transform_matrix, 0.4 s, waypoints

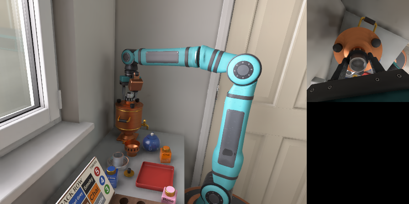R 609 65 262, 0 0 -100, -47 -88 0, 56. Camera -66 806 558, 54 -79 -30, -81 -58 8
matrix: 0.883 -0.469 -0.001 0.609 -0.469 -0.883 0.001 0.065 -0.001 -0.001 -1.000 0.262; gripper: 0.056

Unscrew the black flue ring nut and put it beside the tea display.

matrix: 0.996 -0.091 0.005 0.610 -0.091 -0.996 0.000 0.065 0.005 -0.001 -1.000 0.266; gripper: 0.046
